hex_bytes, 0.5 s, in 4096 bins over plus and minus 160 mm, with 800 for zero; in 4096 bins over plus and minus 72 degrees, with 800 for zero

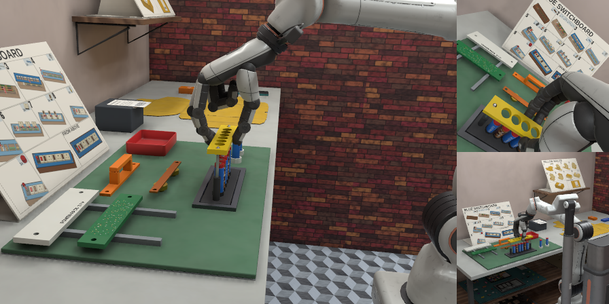R 2 245 882, 0 100 0, -99 0 11, 31, tips 22 41 176, 33 93 178, 9 93 178, -14 58 84, -30 58 76. Base. Camera 368, 1 30 95, 100 -4 0

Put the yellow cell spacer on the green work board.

A558CE630800800800E0E8008008008008008008008008007FA81E7DD7F38177DE800800800
